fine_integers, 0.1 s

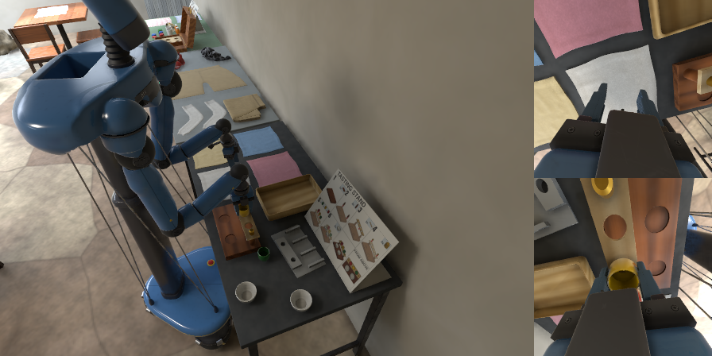R 353 -20 945, 0 0 -100, -95 -31 0, 49. L 294 282 962, 14 -4 -99, -14 -99 2, 55. Base. Camera 481 -965 2015, -1 73 -68, 100 -1 -3
35268,-1957,94472,25435,-18424,17,4917,29396,28188,96227,30971,-2166,2201,5513,0,0,0

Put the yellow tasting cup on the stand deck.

35280,-1960,93801,25440,-18427,22,4348,29393,28190,96228,30971,-2166,2203,5513,0,-8,-3
